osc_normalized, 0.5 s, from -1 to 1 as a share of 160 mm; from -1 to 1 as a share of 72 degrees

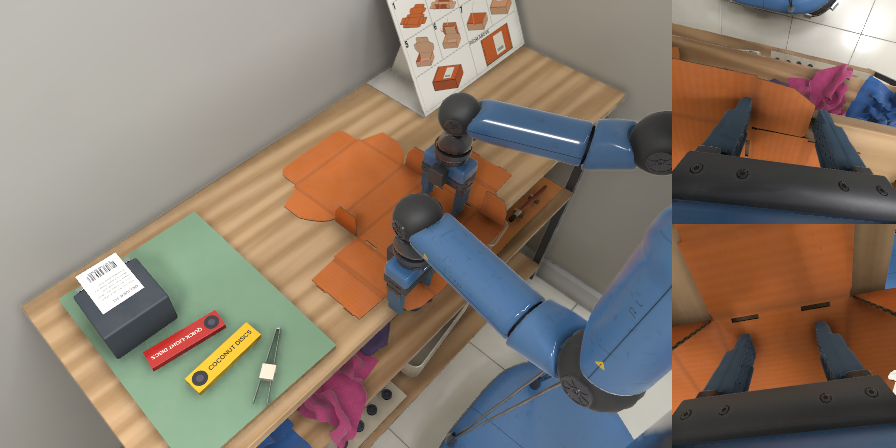R 480 -73 15, 0 0 -100, -100 0 0, 68. L 386 148 15, 0 -6 -100, 0 100 -6, 69. Base. Camera 95 630 890, 44 -45 -78, -72 -69 -1

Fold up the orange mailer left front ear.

[0.000, 0.000, 0.000, 0.000, 0.000, 0.000, -0.45, -0.001, -0.036, 0.034, 0.002, 0.001, 0.003, -0.45, 0.000, 0.000, 0.000]
